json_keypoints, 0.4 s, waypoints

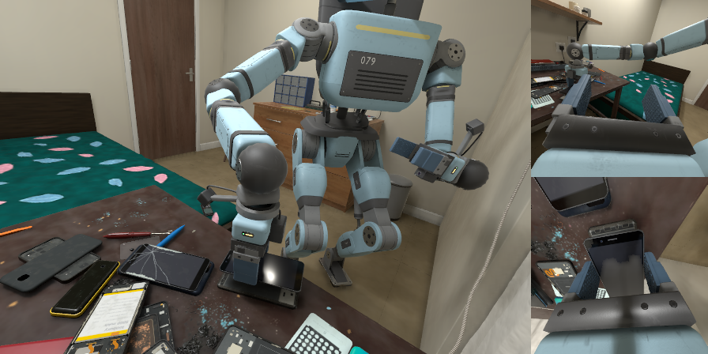R 685 -484 49, 0 0 -100, -93 36 0, 70. L 528 -124 224, -8 -96 25, -100 9 0, 81. Camera 1017 -533 351, -91 15 -39, 12 99 10
{"right": {"points": [685.2, -484.8, 169.4, 727.1, -500.3, 49.3, 642.8, -468.2, 49.6]}, "left": {"points": [538.6, -7.9, 193.6, 478.2, -119.1, 224.1, 578.7, -127.9, 224.2]}}

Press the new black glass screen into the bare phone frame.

{"right": {"points": [686.5, -487.1, 150.1, 723.8, -500.8, 30.0, 648.9, -472.2, 30.3]}, "left": {"points": [538.6, -8.0, 193.7, 478.1, -119.2, 224.2, 578.6, -128.0, 224.3]}}
